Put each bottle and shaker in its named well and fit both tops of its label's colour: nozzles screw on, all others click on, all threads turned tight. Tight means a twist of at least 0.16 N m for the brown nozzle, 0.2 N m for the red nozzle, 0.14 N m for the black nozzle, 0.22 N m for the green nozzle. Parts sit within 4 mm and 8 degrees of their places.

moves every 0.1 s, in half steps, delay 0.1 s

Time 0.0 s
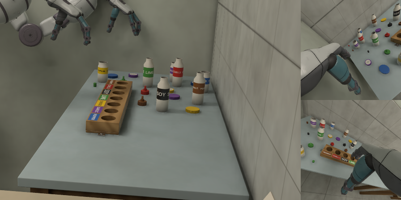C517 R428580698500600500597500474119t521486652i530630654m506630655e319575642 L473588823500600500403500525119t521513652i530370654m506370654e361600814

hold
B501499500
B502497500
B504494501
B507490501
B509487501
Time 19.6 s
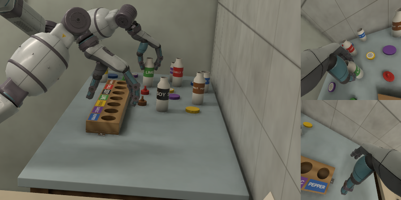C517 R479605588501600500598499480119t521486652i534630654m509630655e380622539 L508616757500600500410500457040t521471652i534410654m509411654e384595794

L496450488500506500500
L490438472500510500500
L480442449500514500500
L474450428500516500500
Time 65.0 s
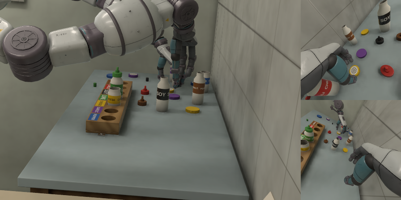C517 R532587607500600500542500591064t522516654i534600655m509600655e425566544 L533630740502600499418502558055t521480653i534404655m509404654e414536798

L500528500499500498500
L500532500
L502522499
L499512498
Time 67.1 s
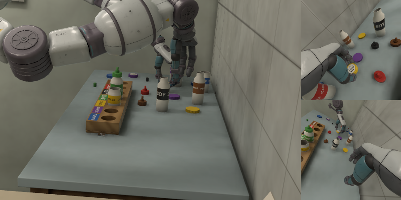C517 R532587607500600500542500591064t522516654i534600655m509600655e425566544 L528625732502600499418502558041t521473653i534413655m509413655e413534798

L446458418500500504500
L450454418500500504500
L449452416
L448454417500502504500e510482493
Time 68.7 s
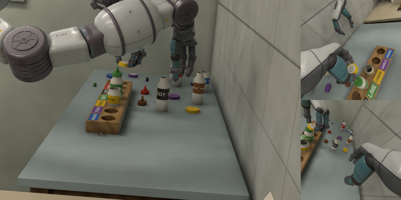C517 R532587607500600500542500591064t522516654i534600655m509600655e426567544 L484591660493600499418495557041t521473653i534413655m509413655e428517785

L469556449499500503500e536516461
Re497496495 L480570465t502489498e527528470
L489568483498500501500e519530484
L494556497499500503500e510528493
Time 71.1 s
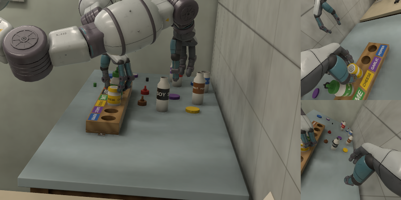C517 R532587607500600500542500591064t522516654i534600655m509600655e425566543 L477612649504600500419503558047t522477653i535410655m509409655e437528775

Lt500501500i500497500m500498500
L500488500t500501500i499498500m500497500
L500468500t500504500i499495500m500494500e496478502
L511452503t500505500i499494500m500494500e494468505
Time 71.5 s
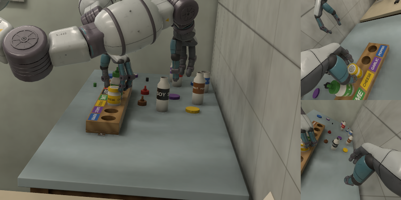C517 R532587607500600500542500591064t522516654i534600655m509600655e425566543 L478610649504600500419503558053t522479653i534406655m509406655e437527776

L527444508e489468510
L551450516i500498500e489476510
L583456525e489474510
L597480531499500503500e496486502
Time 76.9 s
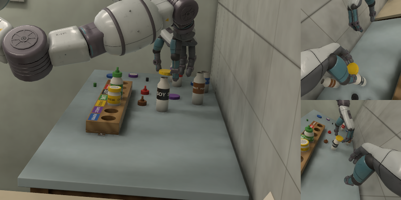C517 R532587607500600500542500591064t522516654i534600655m509600655e425566543 L521597664499600499418499557048t522477653i534409654m509409654e438518773

L400514469500500504500e492504511
L398518470e495504507
L400512469500500504500e498502501
L403514469e501504497
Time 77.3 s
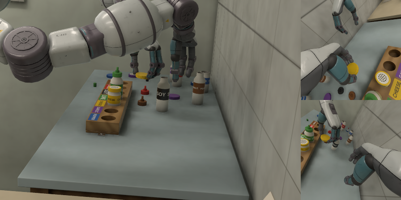C517 R532587607500600500542500591064t522516654i534600655m509600655e426566543 L503600658496600499418497557048t522477653i534409654m509409654e436519776

L406522472501500506500e503510501
L429518476e506508495
L451530485500502504500e507510492
L476526492
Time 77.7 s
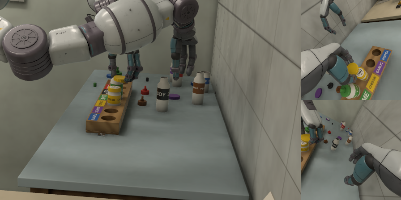C517 R532586607500600500542500591064t522516654i534600655m509600655e426566543 L481603650494600499418496557048t522477653i534409654m509409654e437520776

L493506495
hold
hold
L503498501
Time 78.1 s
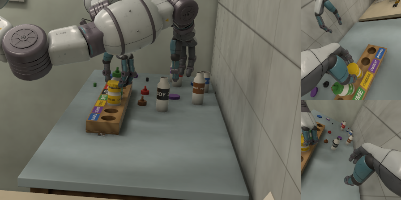C517 R532587607500600500542500591064t522516654i534600655m509600655e425565543 L478607649493600499419495558048t522477653i534409654m509409654e437521775

hold
hold
L500506500498500501500
L500512500
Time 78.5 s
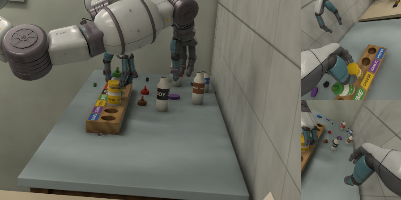C517 R532587607500600500542500591064t522516654i534600655m509600655e425565543 L478607649493600499419495558048t522477653i534409654m509409654e437521775

L498516501
L496514500499500498500
L496512500498500492500
L496508500500500487500t500493499i500504499m500503499
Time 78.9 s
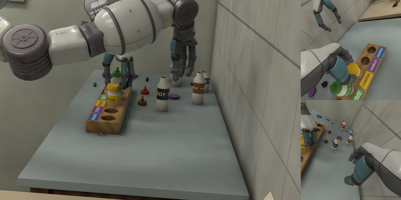C517 R532587607500600500542500591064t522516654i534600655m509600655e425565543 L478610649493600498419496558048t522477653i534409654m509409654e437523775

L497506499502500486500t500498500i500501500m500501500
L497504499501500488500t500501500i500499500m500499500
L498504501499500494500
Lt500501500i500499500m500499500
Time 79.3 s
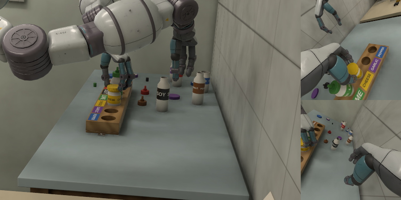C517 R532587607500600500542500591064t522516654i534600655m509600655e425565543 L477611649503600498419503558051t521479653i534408654m509408654e437526776

Li500499500m500499500
L502500499t500503500i500497500m500496500
Lt500504500i500496500
Lt500503500m500496500
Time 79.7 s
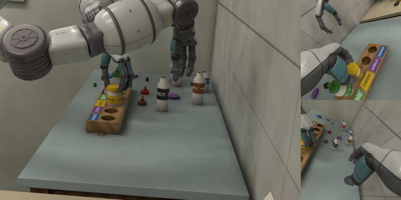C517 R532587607500600500542500591064t522516654i534600655m509600655e425565543 L478611649503600498419504558055t521481653i534406654m509406654e437526776

Lt500501500i500498500
L500496500t500499500
L500488500i500499500
L498484501
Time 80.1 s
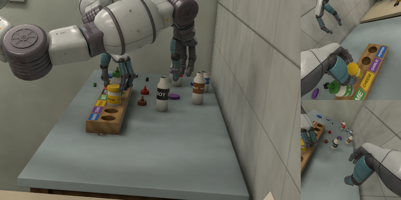C517 R532587607500600500542500591064t522516654i534600655m509600655e425565543 L478610649503600498419504558059t521482653i534403654m509403655e437526776

L497484499e500486500
L497488499t500496500i500504500m500504500
L500490500t500493500i500507500m500507500
Lt500490500i500510500m500510500
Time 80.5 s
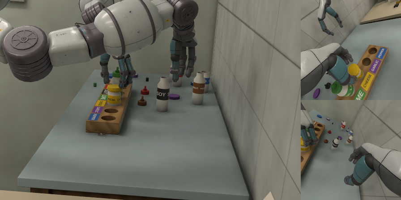C517 R532587607500600500542500591064t522516654i534600655m509600655e425566543 L477607649503600498419504558056t521480653i534404654m509405655e436524776

Lt500489500i500511500m500511500
Lt500490500i500511500m500511500
Lt500491500i500506500m500505500
Lt500493500i500504500m500505500
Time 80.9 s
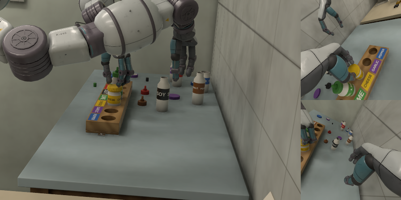C517 R532587607500600500542500591064t522516654i534600655m509600655e425566543 L477607649503600498419504558030t521468653i534418654m509418655e436524777

Lt500498500i500503500m500503500
Lt500498500i500503500
hold
L500502500t500493498i499503499m499504498
L499508498t500499500i500501500m500501500
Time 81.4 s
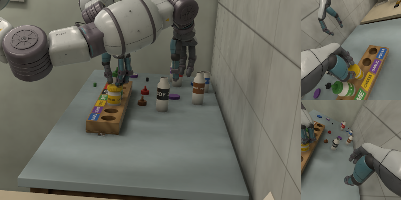C517 R532587607500600500542500591064t522516654i534600655m509600655e425566543 L477607649503600498419504558023t522464653i534421654m509421655e436524777

L500516500t500498500i500501500m500502500
L500522500t500496499i500503499m500502499
L500528500
L501534502t500496499m500502499
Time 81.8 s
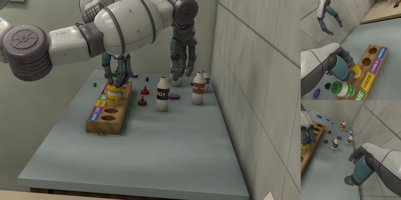C517 R532586607500600500542500591064t522516654i534600655m509600655e425566543 L477608649503600498419504558017t522460652i534423654m509424654e436525776

L504536503t501498500i500501500
L505538502t501498500
L505540502
hold
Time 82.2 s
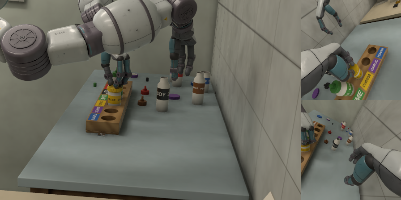C517 R531586607500600500542500591064t522516654i534600655m509600655e425566543 L477609649503600498419503558012t521458651i533425653m509426653e437525776

L505528502
L505506502e500496500
L504482500e497482504
L503460501e492478506
L498454501t499506502i500496501m500496502e492478506
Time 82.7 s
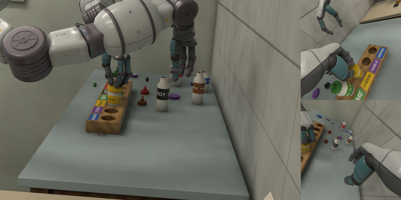C517 R532587607500600500542500591064t522516654i534600655m509600655e426567543 L477608649502600498419503558010t522456651i533425653m509426653e437524776

hold
L497498499i500497501
hold
L504500500
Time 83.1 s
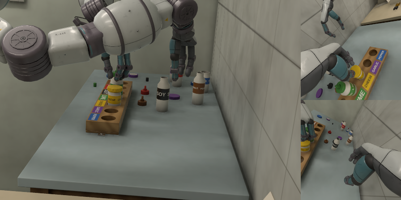C517 R532586607500600500542500591064t522516654i534600655m509600655e425566543 L477602649503600498419504558019t521461653i533422654m509422655e435521777

L502492504500496500500t500504500i500497500m500496500
L506472508500490500500t500507500i500493500m500493500
L519462519500482500500t501510500i500490500m500490500
L538466539502472499500t501511500i500489500m500489500
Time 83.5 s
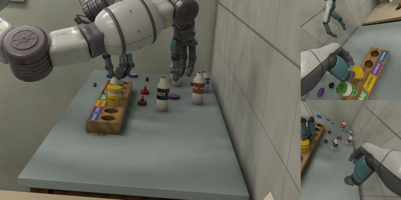C517 R532587607500600500542500591064t522516654i534600655m509600655e425566543 L478599650503600498417504555026t521465653i533419654m509419655e435520777

L558478555502466499500t500512500i500489500m500489500e484490517
L572490569501464502500t500510500i500491500m500491500e482494518
L577502575501464502500e484502517
L576510576502464499500e489508513
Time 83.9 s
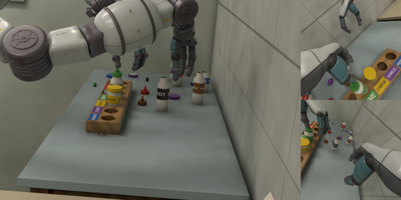C517 R532587607500600500542500591064t522516654i534600655m509600655e425566543 L489594661503600499406503535052t521478653i534406655m509405655e432518781

L577510575502464499500t500501500e491506509
L578510576502462499500e493504508
L578510576502462499500e497506504
L576516576503462501500e504510498
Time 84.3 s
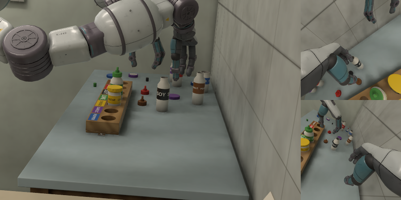C517 R532586607500600500542500591064t522516654i534600655m509600655e425565543 L505595678503600500400503508058t521481653i534404655m509403655e429519784

L577514575503462501500e506504495
L579510574502464499500e509504491
L577510575502464499500e509502491
L576512576502462499500e513506486
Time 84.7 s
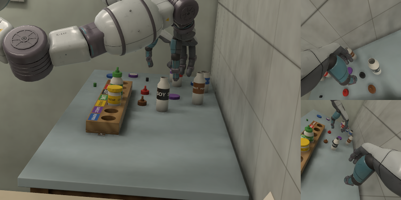C517 R532586607500600500542500591064t522516654i534600655m509600655e426566543 L521598694501600500402502481058t521481653i534404655m509403655e430521783

L579506574504462498500e518500479
L577516575502464499500e523504475
L579512574502464499500
L577510575502462499500
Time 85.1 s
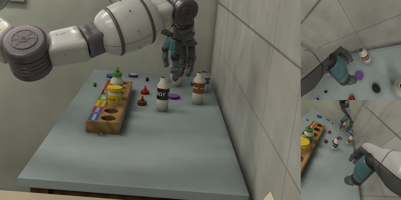C517 R532587607500600500542500591064t522516654i534600655m509600655e425566543 L537600711501600501411501455058t521481653i534404655m509403655e433521780

L577510575502462499500
L577512575502464499500e532508458
L579512574504464498500e538508448
L579512574504462498500e538514444
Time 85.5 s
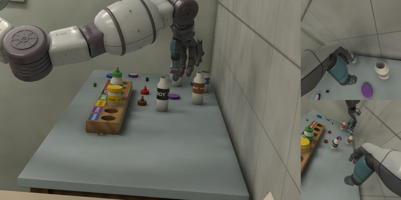C517 R532587607500600500542500591064t522516654i534600655m509600655e425566543 L553602728499600501427500432058t521481653i534404655m509403655e439524773

L575514571502464499500e542520438
L571514567502466499500e543520430
L556518552502470499500
L535526533504478498500
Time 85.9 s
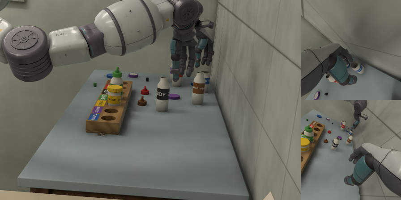C517 R532587607500600500542500591064t522516654i534600655m509600655e425566543 L568605744498600501447500415058t521481653i534404655m509403655e448527760

L517524516504488498500
L508512503
L502504499501498497500
hold
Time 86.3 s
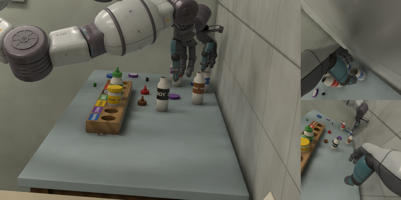C517 R532587607500600500542500591064t522516654i534600655m509600655e425566543 L573609749498600501457501410058t521481653i534404655m509403655e452531753

hold
L499518498499502498500
L495536498
L495552498497500499500
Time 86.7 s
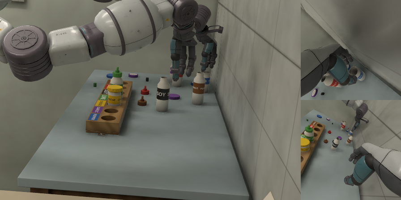C517 R532587607500600500542500591064t522516654i534600655m509600655e425566543 L573610748500600501457501410058t521481653i534404655m509403655e452532753

L497554499
L498546501499500498500
L500532500
L500514500
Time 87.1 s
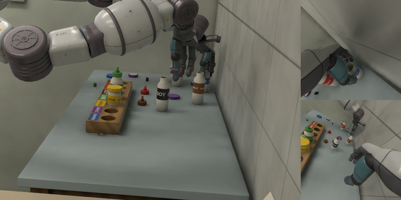C517 R532587607500600500542500591064t522516654i534600655m509600655e425566543 L573620748501600500457500410058t521481653i534404655m509403655e452537753

hold
hold
Lt500498500i500502500m500502500
L500502500t500494500i500505500m500506500
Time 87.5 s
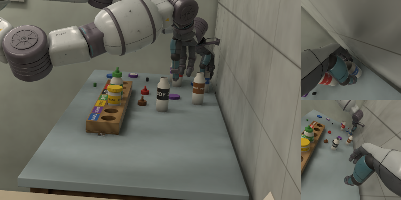C517 R532587607500600500542500591064t522516654i534600655m509600655e425566543 L573622748501600500457501410058t521481653i534404655m509403655e452538753

Lt500491500i500508500m500509500
Lt500489500i500510500m500511500
Lt500499500i500501500m500501500
Lt500496500i500501500m500502499
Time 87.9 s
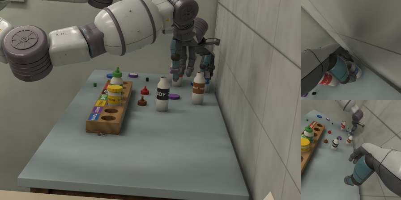C517 R532587607500600500542500591064t522516654i534600655m509600655e425566543 L573622748501600500457501410042t521474653i534411655m509411655e452538753

Lt501490498i499503499m500503498
Lt501487498i499506499m499506498
L500496500
L500478500t501487497i500508498m500508498e499482503
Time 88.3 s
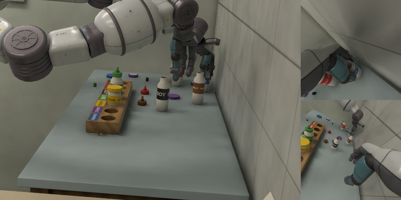C517 R532587607500600500542500591064t522516654i534600655m509600655e425566543 L573622748501600500457501410041t522472653i533411655m509411654e452538753

L498456496500504500500m500508498e497470511
L490430485500508500500e490456523
L477418474500510500500i499507499
L466416457500512500500
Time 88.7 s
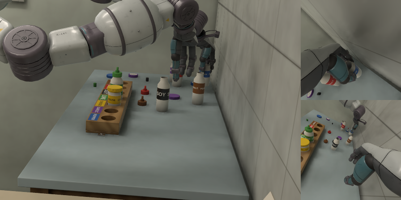C517 R532587607500600500542500591064t522516654i534600655m509600655e425566543 L571612746501600500454501411041t522473653i534412654m509412654e451533755

L455428440501516502500
L446442427499516503500e477464534
L440454421498514501500e481466528
L438466415498514501500e487472518
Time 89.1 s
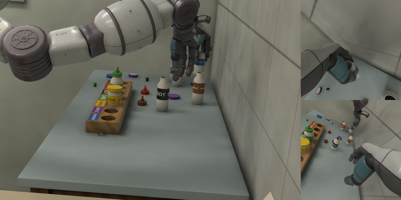C517 R532587607500600500542500591064t522516654i534600655m509600655e425566543 L561597733502600500445501417041t522473653i534412654m509412654e446524764

L437472413499514503500e489478513
L434480413499514503500e496484505
L436482412499514503500e496486502
L436484412499514503500e502486495
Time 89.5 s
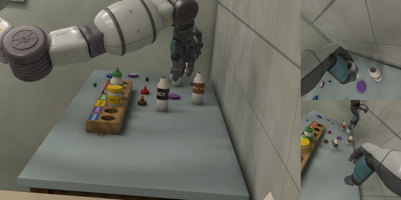C517 R532587607500600500542500591064t522516654i534600655m509600655e425566543 L548592714502600501436502423041t522473653i534412654m509412654e443519767

L435484410499514503500e504490491
L433486411499514503500t500486498e507492487
L435482410498512501500e509484482
L435486410499512503500e512484476
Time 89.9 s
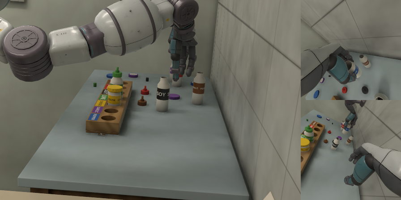C517 R532587607500600500542500591064t522516654i534600655m509600655e425566543 L535588695502600500429502430041t522473653i534412654m509412654e443516766

L436484412499514503500e512486476
L436484412499514503500e513484473
L434484413501514502500e516488467
L436482412500514500500e517488464
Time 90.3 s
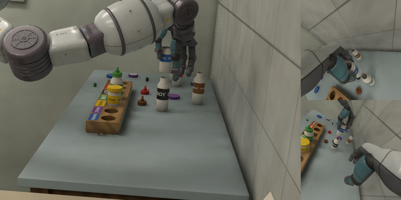C517 R532587607500600500542500591064t522516654i534600655m509600655e425566543 L522585676502600500422501437041t521473653i534412654m509412654e446513761

L436484412498514501500e519486459
L436484412499514503500e519482454
L434484413499514503500e521484449
L436482412500512500500e520486447
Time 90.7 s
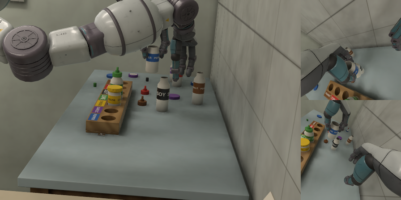C517 R532587607500600500542500591064t522516654i534600655m509600655e425566543 L508581657502600500416501445041t521473653i534412654m509412654e450510752

L435486414501512502500e520486440
L436486412499514503500e519484436
L436486412498514501500e518486434
L434498413500514500500e519496433
